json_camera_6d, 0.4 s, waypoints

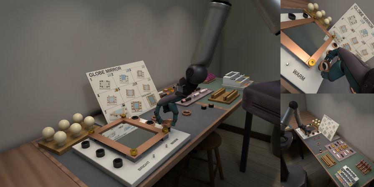R 109 117 826, 6 95 31, -85 -11 51, 40, tips 15 18 124, 24 73 126, 6 73 126, -10 42 56, -22 42 51. Base. Camera 436, -6 -95 -31
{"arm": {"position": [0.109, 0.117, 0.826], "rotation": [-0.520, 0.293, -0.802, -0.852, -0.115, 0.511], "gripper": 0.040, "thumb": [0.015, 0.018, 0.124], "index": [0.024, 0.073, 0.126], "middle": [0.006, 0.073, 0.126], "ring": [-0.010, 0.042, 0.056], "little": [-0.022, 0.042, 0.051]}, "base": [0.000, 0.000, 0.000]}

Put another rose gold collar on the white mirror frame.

{"arm": {"position": [0.109, 0.125, 0.828], "rotation": [-0.518, 0.292, -0.804, -0.854, -0.114, 0.508], "gripper": 0.025, "thumb": [0.016, 0.035, 0.121], "index": [0.023, 0.064, 0.124], "middle": [0.006, 0.064, 0.123], "ring": [-0.010, 0.041, 0.057], "little": [-0.021, 0.040, 0.052]}, "base": [0.000, 0.000, 0.000]}
